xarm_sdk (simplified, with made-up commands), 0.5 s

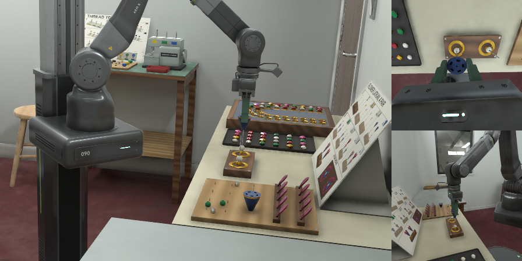R 350 366 131, 0 0 -100, 75 -66 0, 40. Base. Camera 1569 -739 538, -77 58 -27, 59 81 6
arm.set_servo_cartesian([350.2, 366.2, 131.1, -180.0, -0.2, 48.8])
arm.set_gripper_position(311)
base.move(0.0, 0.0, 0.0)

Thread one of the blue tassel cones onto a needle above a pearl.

arm.set_servo_cartesian([350.0, 366.4, 82.9, -180.0, -0.1, 49.0])
arm.set_gripper_position(272)
base.move(0.1, -0.1, 0.0)
